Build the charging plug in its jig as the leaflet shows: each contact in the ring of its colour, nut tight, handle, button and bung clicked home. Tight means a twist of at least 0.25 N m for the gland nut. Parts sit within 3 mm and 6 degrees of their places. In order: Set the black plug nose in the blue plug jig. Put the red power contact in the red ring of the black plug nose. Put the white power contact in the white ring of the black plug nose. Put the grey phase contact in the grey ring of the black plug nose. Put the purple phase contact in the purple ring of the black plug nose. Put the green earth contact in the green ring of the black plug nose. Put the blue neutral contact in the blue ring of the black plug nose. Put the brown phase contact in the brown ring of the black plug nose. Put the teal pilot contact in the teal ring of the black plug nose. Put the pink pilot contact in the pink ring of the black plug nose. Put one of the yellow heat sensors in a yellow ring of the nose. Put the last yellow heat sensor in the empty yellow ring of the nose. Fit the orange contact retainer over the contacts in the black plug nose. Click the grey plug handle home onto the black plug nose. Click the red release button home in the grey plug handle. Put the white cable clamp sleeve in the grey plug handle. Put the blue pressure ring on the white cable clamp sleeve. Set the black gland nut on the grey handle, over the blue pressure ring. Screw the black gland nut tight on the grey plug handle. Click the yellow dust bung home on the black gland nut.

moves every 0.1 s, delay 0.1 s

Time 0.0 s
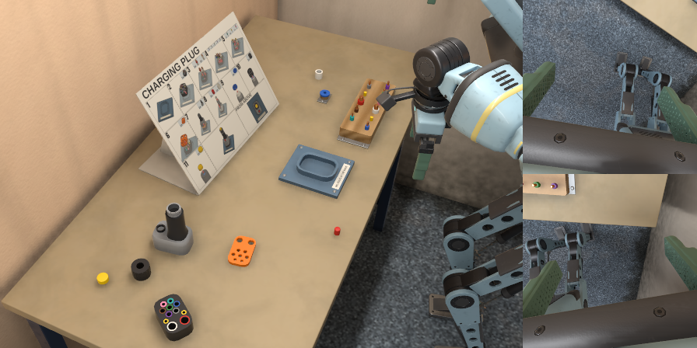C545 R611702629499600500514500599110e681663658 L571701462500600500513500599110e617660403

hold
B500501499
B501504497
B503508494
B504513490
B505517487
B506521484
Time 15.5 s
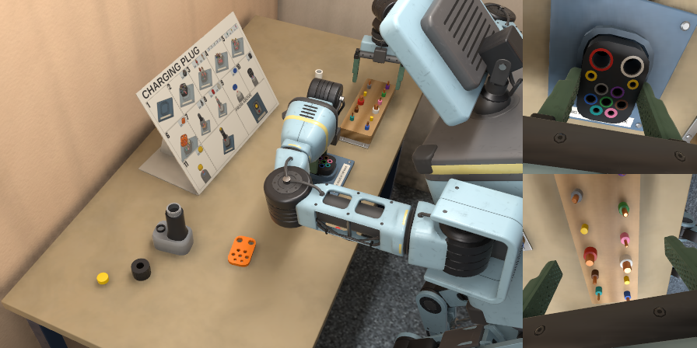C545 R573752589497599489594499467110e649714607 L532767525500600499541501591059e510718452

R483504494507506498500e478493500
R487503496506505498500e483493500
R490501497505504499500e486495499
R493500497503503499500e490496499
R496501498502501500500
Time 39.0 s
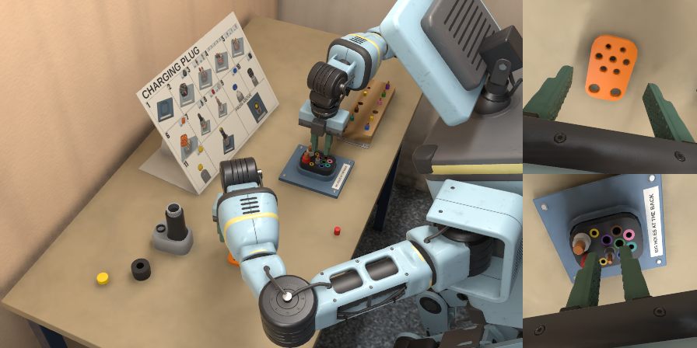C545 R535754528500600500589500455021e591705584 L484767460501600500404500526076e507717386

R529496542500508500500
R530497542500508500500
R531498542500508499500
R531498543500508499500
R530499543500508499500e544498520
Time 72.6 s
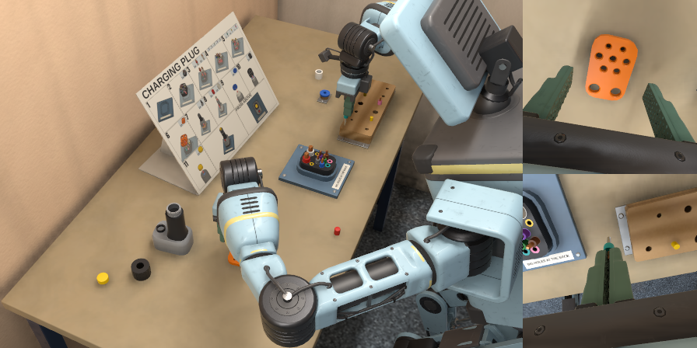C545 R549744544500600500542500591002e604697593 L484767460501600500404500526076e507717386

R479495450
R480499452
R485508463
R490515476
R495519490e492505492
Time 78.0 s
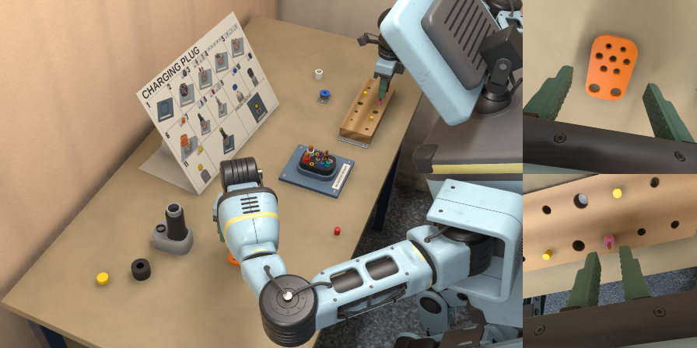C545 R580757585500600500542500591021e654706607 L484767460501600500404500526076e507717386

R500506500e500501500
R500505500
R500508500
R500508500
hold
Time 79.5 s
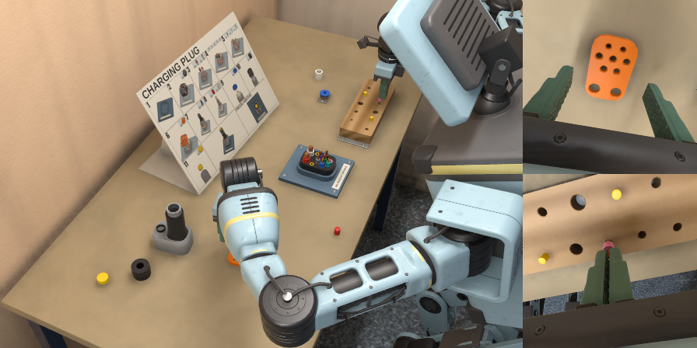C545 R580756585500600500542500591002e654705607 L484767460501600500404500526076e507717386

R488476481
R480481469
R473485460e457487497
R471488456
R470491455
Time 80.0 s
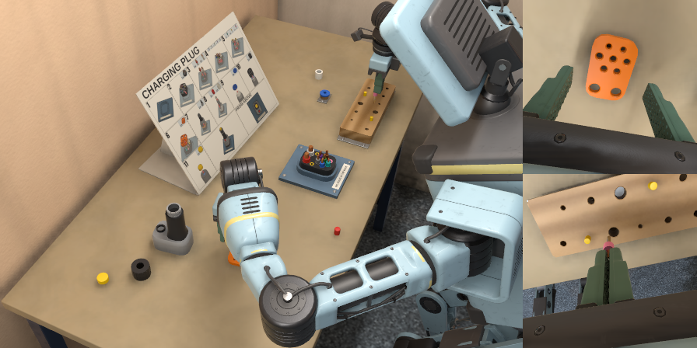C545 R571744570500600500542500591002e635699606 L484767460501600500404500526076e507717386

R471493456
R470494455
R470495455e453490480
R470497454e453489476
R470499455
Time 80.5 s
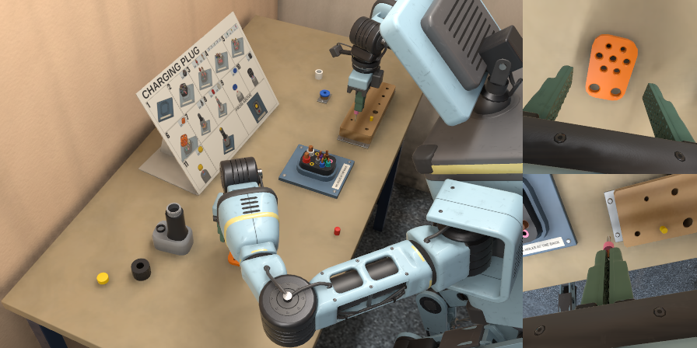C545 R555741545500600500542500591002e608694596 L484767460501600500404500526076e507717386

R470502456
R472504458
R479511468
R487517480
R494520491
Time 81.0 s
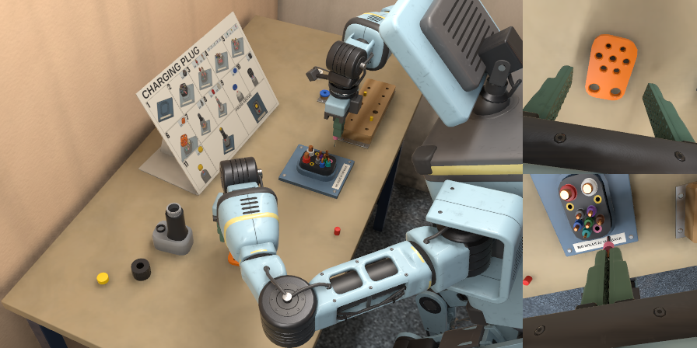C545 R541744524501600500542500591002e590696582 L484767460501600500404500526076e507717386

R499519497
R500512500
hold
hold
hold
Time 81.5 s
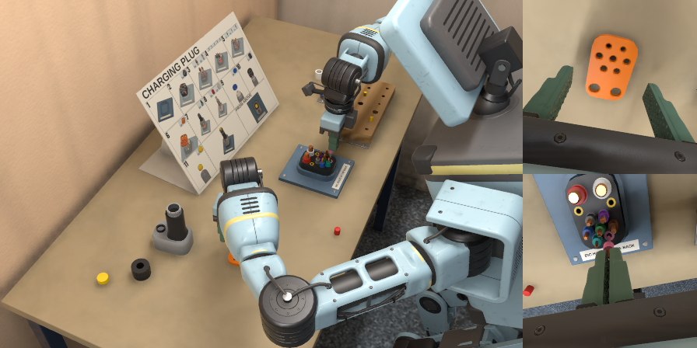C545 R540750523500600500542500591002e590699582 L484767460501600500404500526076e507717386

R500502501
R500504501
R500507500
R500510500
R500513500
R500514500e499504499
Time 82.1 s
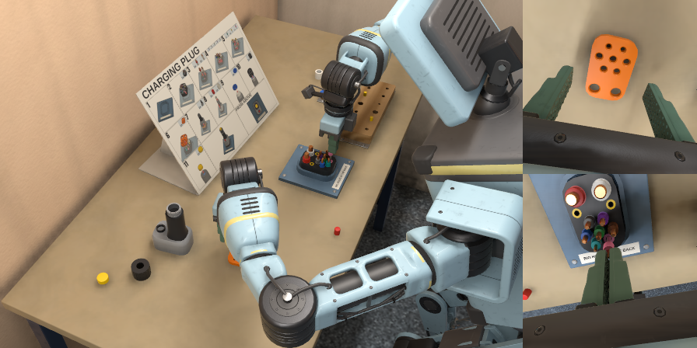C545 R540754523500600500542500591002e590701582 L484767460501600500404500526076e507717386

R500512500
R500509500
hold
R500501500
hold
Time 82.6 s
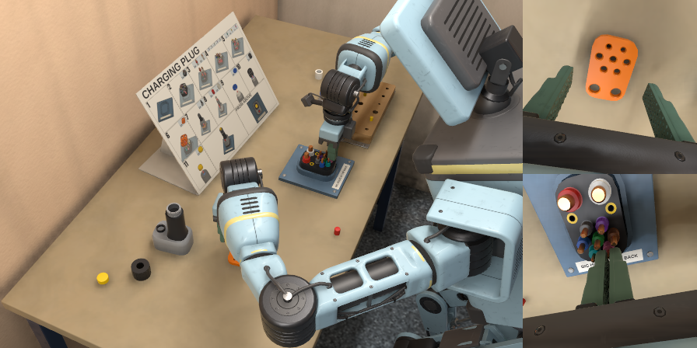C545 R540759523500600500542500591002e590703582 L484767460501600500404500526076e507717386

hold
R500501500500500500510
R500501500500500500506
hold
R500500500
R500495500
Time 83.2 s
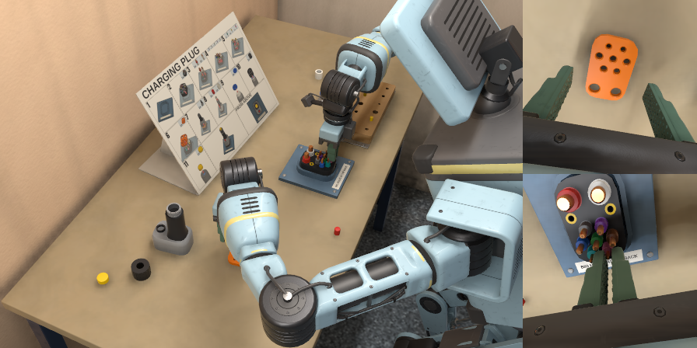C545 R540759523500600500542500591006e590703582 L484767460501600500404500526076e507717386

R500487500
R505484507500505500515
R513487517501515500500
R520492529501524500500
R526496536500531500500
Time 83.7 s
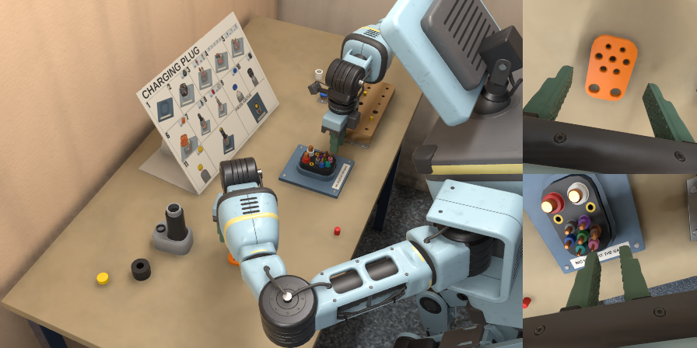C545 R545753530500600501560500580021e596699588 L484767460501600500404500526076e507717386

R530498540500535500500e541497529
R531500542500536500500e546496528
R531502542500536500500
R530503542500536500500
R529504540500535500500
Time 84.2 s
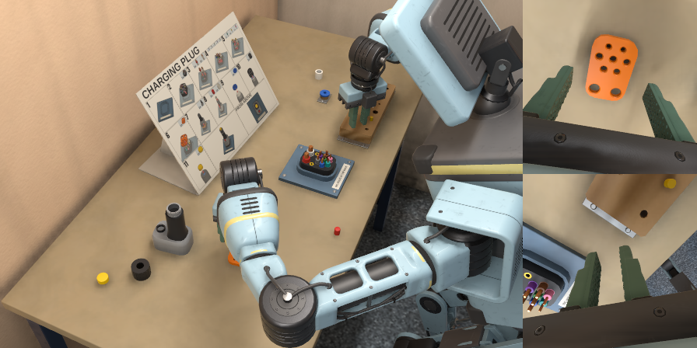C545 R561753553500600500597500525021e621699602 L484767460501600500404500526076e507717386

R527507537500532499500
R521509528501525499500
R513511517501515500500
R505510507500506500500
R501505502500502500500
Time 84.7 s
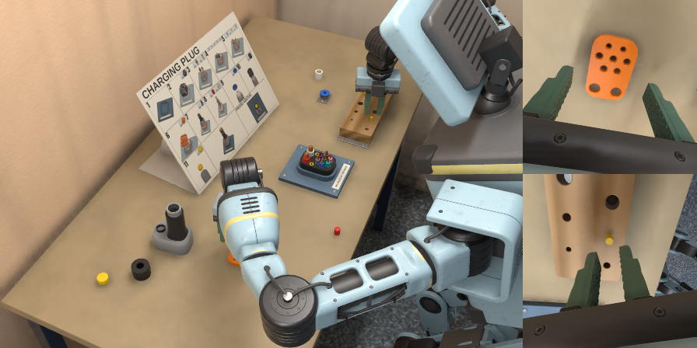C545 R571758565500600500599500487021e636703606 L484767460501600500404500526076e507717386

hold
hold
R500506500
R500511500
R501512500
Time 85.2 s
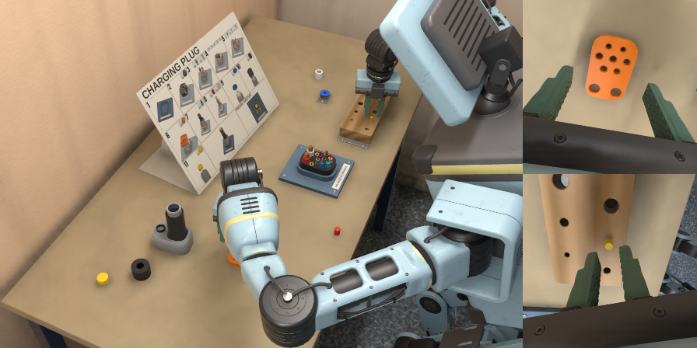C545 R571760566500600500599500486021e636704606 L484767460501600500404500526076e507717386

R500510500e500499500
R500506500e500499500
hold
hold
R500500500500500500478
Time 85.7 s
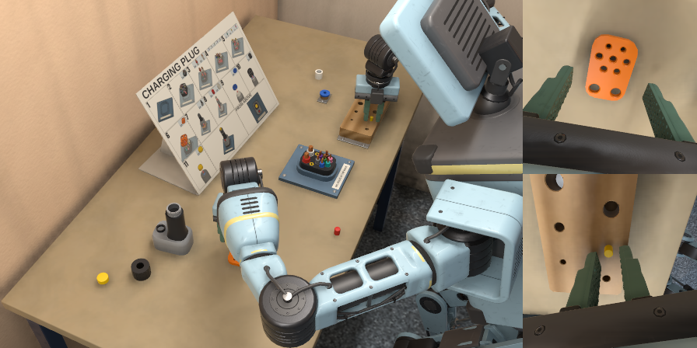C545 R571763566500600500599500486021e636704606 L484767460501600500404500526076e507717386

hold
hold
hold
R500498500
R500490500
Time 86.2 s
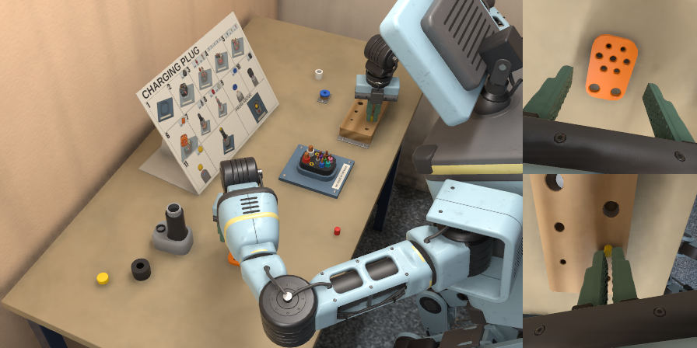C545 R571763566500600500599500486007e636704606 L484767460501600500404500526076e507717386

R499480499
R497475497
R493475493
R483479483
R472483472e460488489
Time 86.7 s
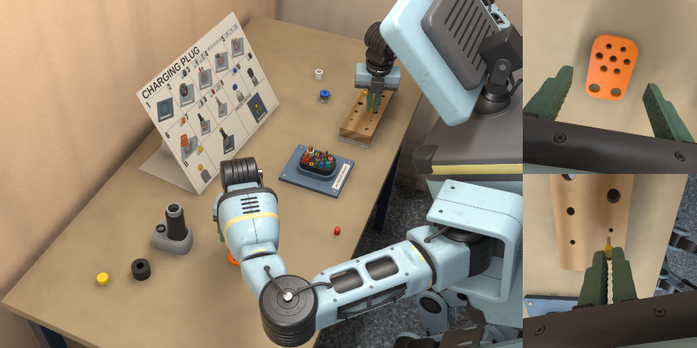C545 R567751562500600500599500486007e631699605 L484767460500600500404500526076e507717386

R466487465e453485484
R463488461
R463490461
R462492461
R462493461
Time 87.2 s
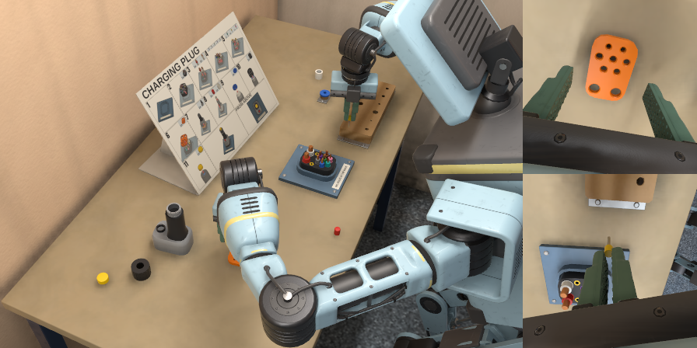C545 R548745541501600500599499486006e604694593 L484767460501600500404501526076e507717386

R462495460
R463498461
R465501464e465496464
R473508473
R482515482
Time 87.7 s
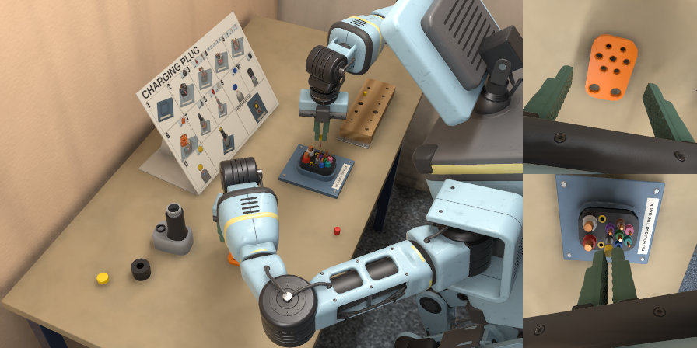C545 R529745522501600500599499486006e585693575 L484767460501600500404501526076e507717386

R492519492
R498519499
R500513501
hold
hold
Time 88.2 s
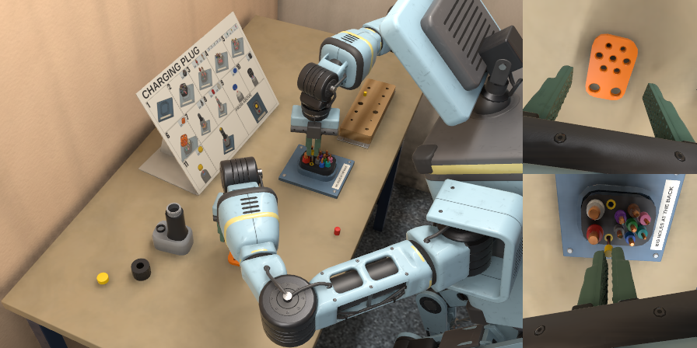C545 R527752520500600500599500486006e582697573 L484767460501600500404500526076e507717386

hold
R500502500
R499504500
R499507500
R500509500
R500512500
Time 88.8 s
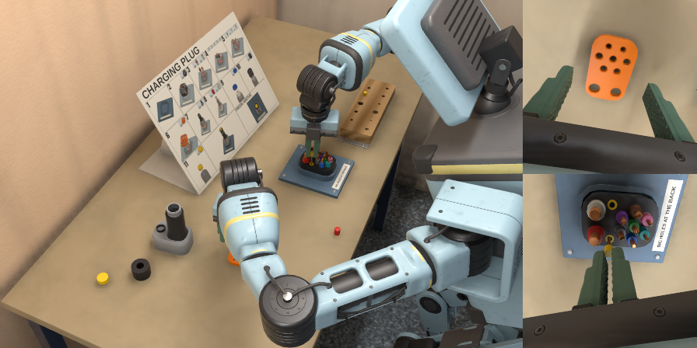C545 R526754520500600500599500486006e582698573 L484767460501600500404500526076e507717386

R500517500
R500520501
R500521504
R500518505501500499500
hold
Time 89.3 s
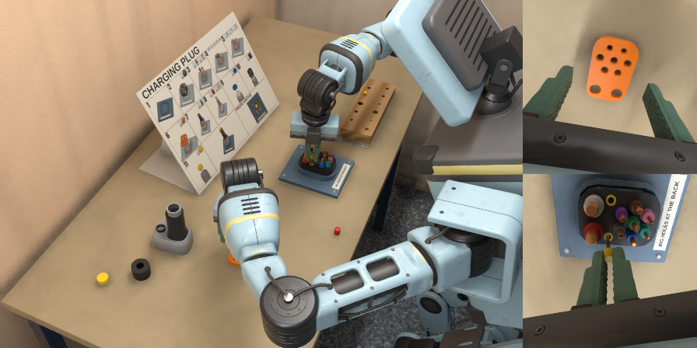C545 R526756518500600499599500487008e582699572 L485767459501600500404500526076e507717386

hold
hold
R500508505
R500502505
R500497505
R500489502
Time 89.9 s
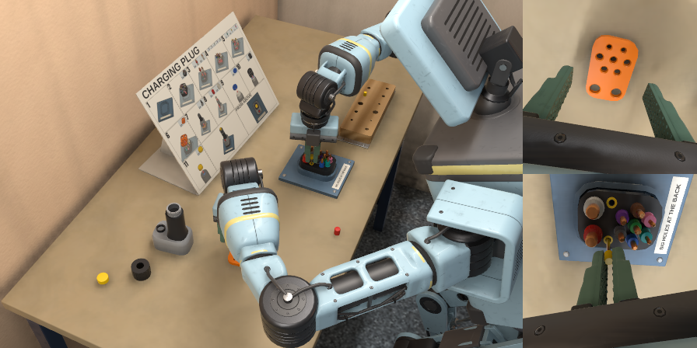C545 R526757519500600500599500487007e582699573 L484767460501600500404501526076e507717386

R501487500
R500488499
R500491500
R500495500
R500500500
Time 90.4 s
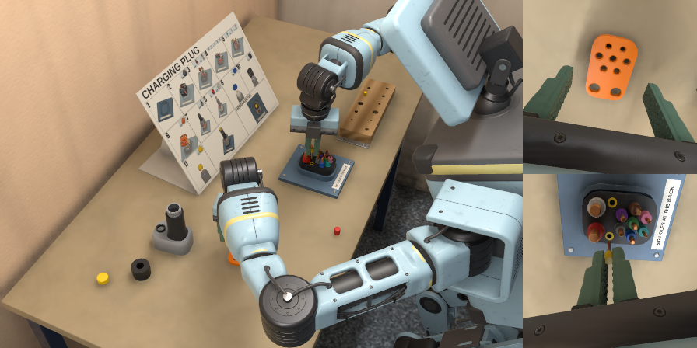C545 R527751520500600500599500487007e582696573 L484767460501600500404500526076e507717386

R500505500
hold
hold
hold
hold
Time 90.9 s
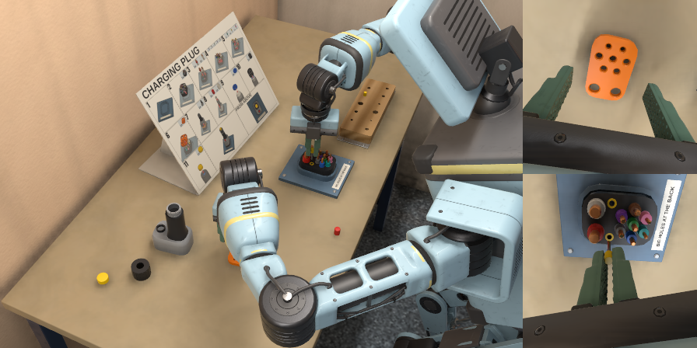C545 R526752520500600500599500487007e582697573 L484767460501600500404500526076e507717386

hold
R500501500
hold
hold
hold
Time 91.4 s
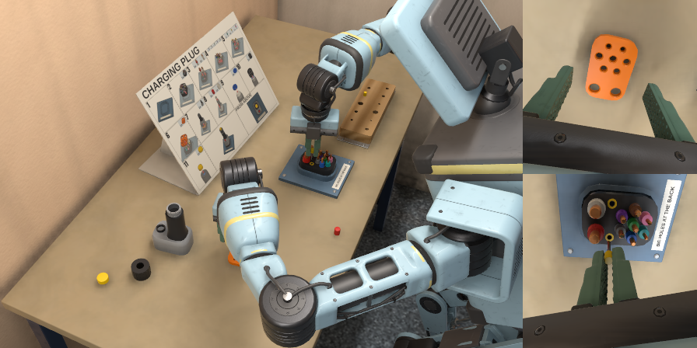C545 R527753520500600500599500487007e582697573 L484767460501600500404500526076e507717386

hold
hold
hold
hold
hold
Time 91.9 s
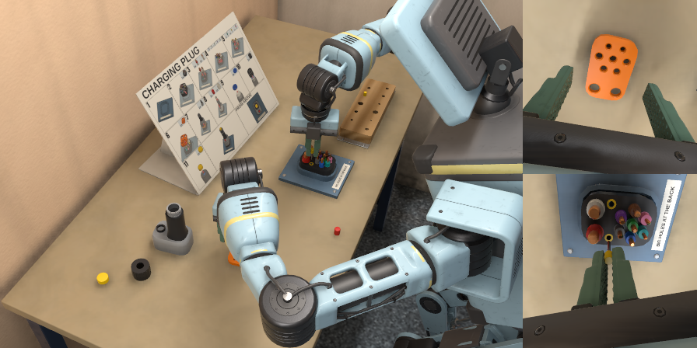C545 R527753520500600500599500487007e582697573 L484767460501600500404500526076e507717386

hold
hold
hold
hold
hold
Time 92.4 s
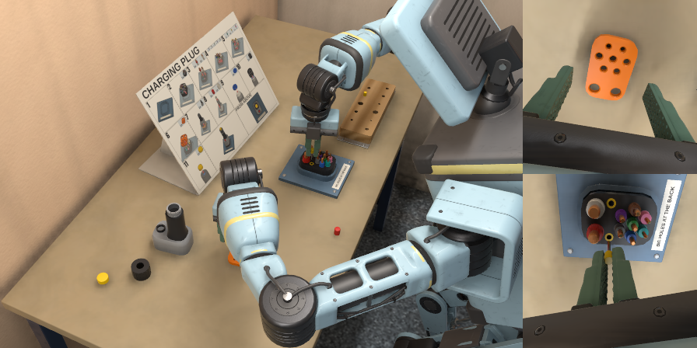C545 R527753520500600500599500487007e582697573 L484767460501600500404500526076e507717386

R500503500
R500506500
R500507500
R500506500
R500504500
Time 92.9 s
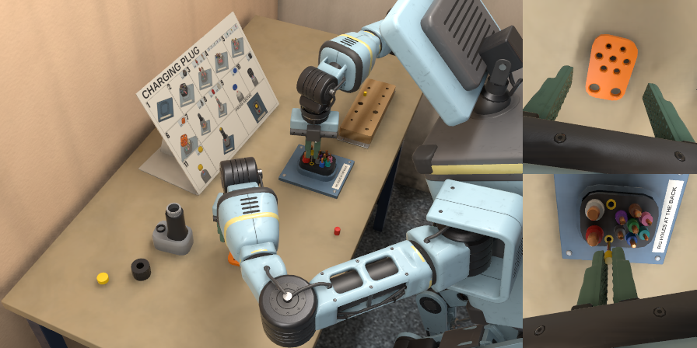C545 R527755520500600500599500487007e582699573 L484767460501600500404500526076e507717386

hold
R500500500
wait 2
R500501500
R500503500
R500506500
R500507500
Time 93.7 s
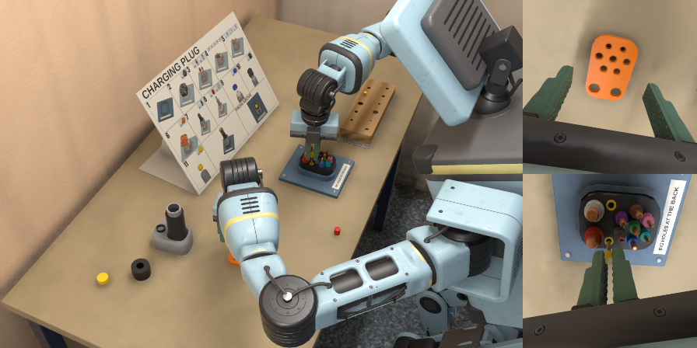C545 R527756519500600500599500487007e582699573 L484767460501600500404500526076e507717386

R500508500
R500507500
R500504500
hold
hold
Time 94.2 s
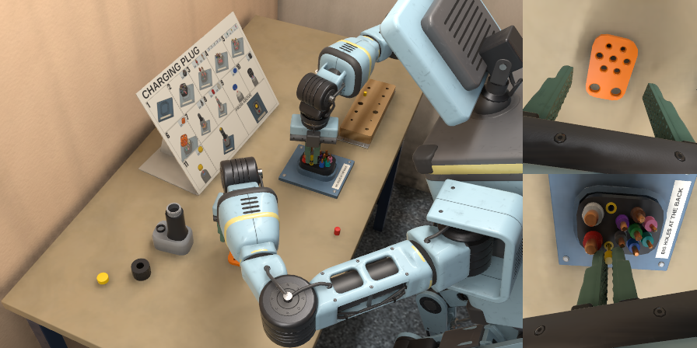C545 R527759520500600500599500487007e582701573 L484767460500600500404500526076e507717386

R500503500500500500510
R500503500500500500504
R500497500
R500487501
R505483508500502500510
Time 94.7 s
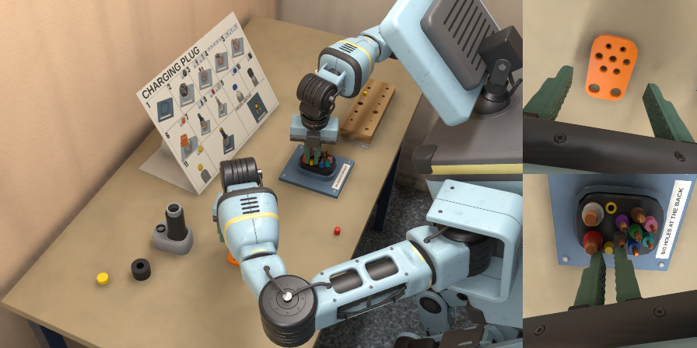C545 R527757520500600500599500487011e582700573 L484767460501600500404500526076e507717386

R512486520500505500500
R519491532500507500500
R524494541500509500500e531494532
R527495545500510500500e536495533
R527496545500510500500e538498531
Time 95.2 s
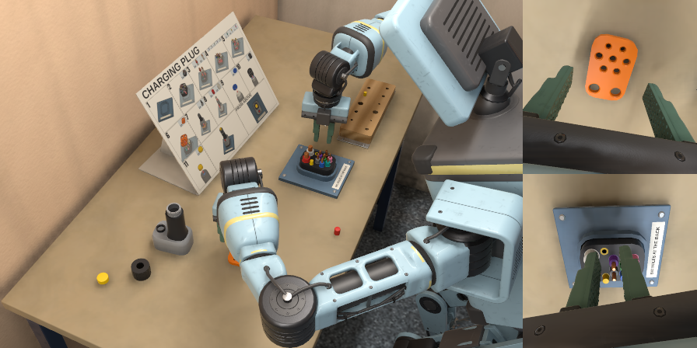C545 R537752537500600500596500473021e596697587 L484767460501600500404501526076e507717386

R527497545500510500500e539500528
R527500546500511499500e541501526
R527499546500511499500e542501523
R527499545500510500500e543501520
R527500545500510500500
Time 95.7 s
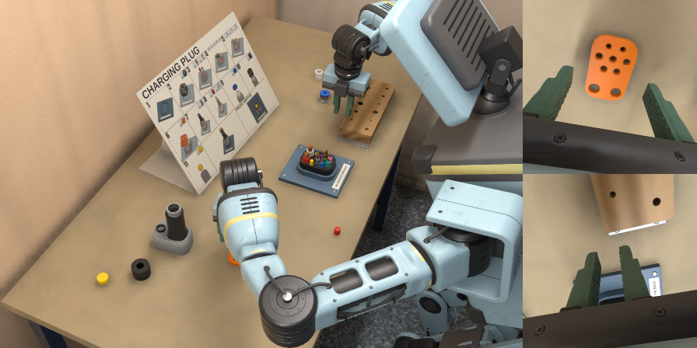C545 R552751562499600500589501455021e619697601 L484767460501600500404500526076e507717386

R527501545500510500500
R527503545500510499500
R527504545500510499500
R525505543500510500500
R524508540500509500500e534504504
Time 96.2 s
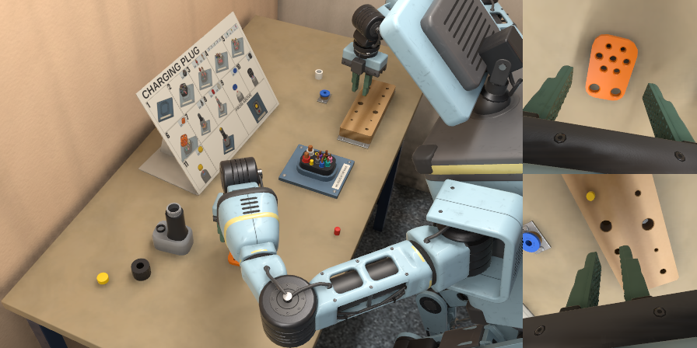C545 R566753587500600500579500438021e641701607 L484767460501600500404500526076e507717386

R518511531500507500500
R510513518
R504511507501501500500
R501506502
R500502500
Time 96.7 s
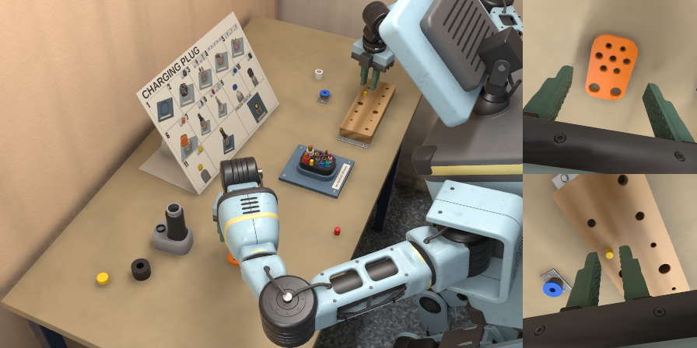C545 R572758596499600500574500433021e648703607 L484767460500600500404500526076e507717386

hold
hold
R499505500
R498510500
R498512500
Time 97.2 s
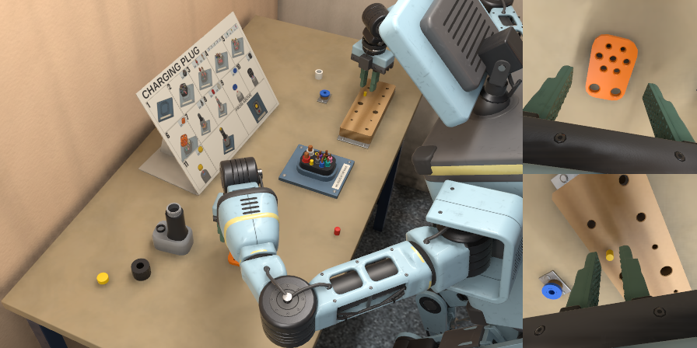C545 R571761596499600500574500433021e648703607 L484767460501600500404500526076e507717386

R499510500
R500505500
hold
R500500500
R500500500500500500478
hold
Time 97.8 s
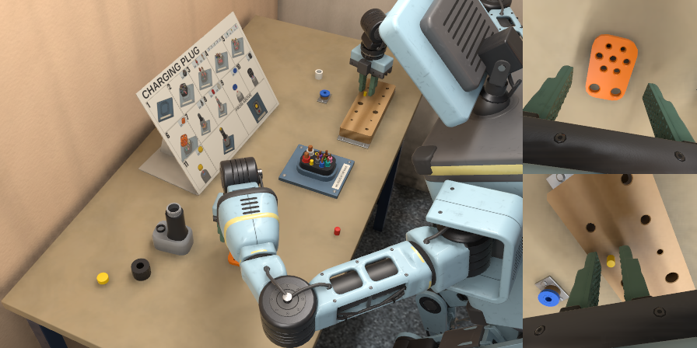C545 R571763596500600500575501433021e647704607 L484767460501600500404500526076e507717386

hold
hold
R500495500
R500485500
R499477498
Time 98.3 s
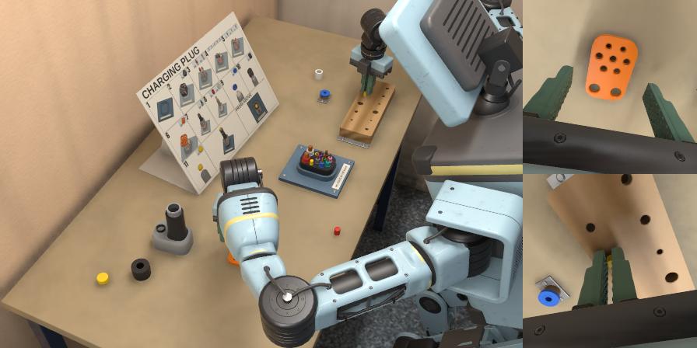C545 R571762596500600500574500433006e648704607 L484767460501600500404500526076e507717386

R497474495
R491477486
R483482473e478487498
R477487462
R473489456
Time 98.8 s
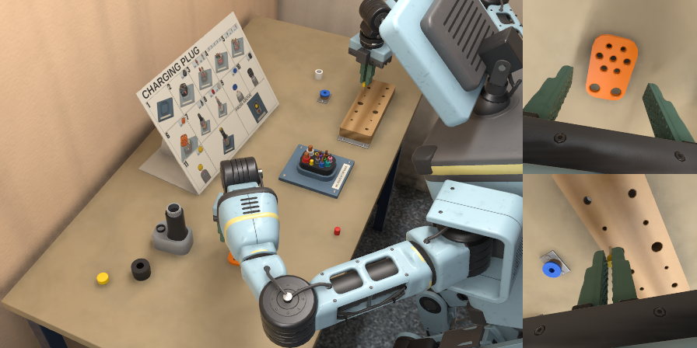C545 R566750588499600500575501433006e639698606 L484767460500600500404500526076e507717386

R472492454
R471492455
R472493454e457491484
R472493453e458489482
R471494454e458491479
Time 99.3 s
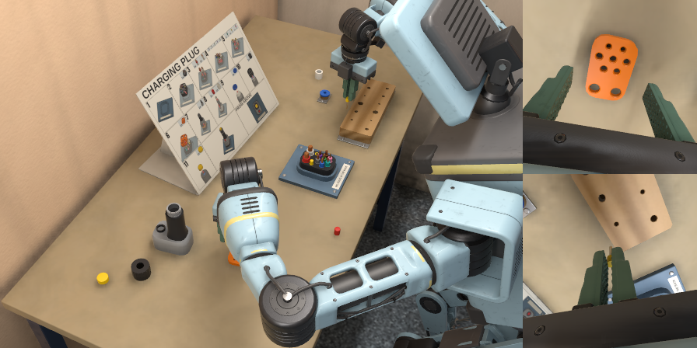C545 R551745562500600500575500433006e615693599 L484767460501600500404500526076e507717386

R471496454e458494476
R472498454e459494473
R472500455e461497471
R476506461
R484513472
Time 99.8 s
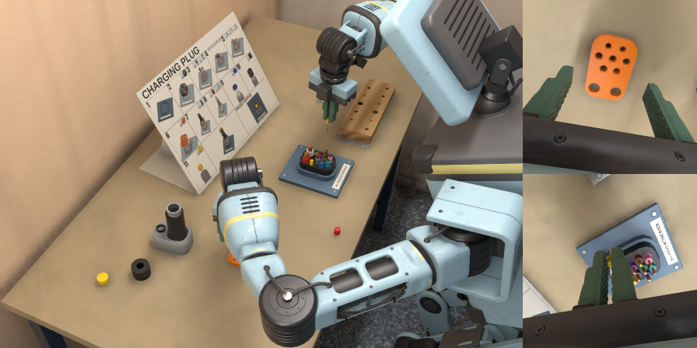C545 R535744537500600500575500433006e594692584 L484767460501600500404501526076e507717386

R491516485
R497520495
R499516500
R500508501
hold
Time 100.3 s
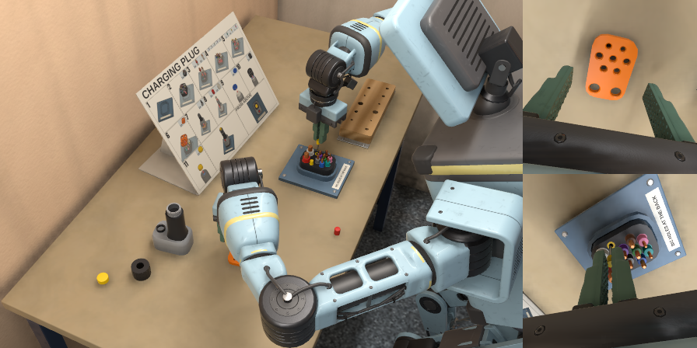C545 R532753532500600500575500433006e590696582 L484767460501600500404500526076e507717386

hold
R501501500499501501500
R501503500498501502500
R500506500498500502500
R500509500
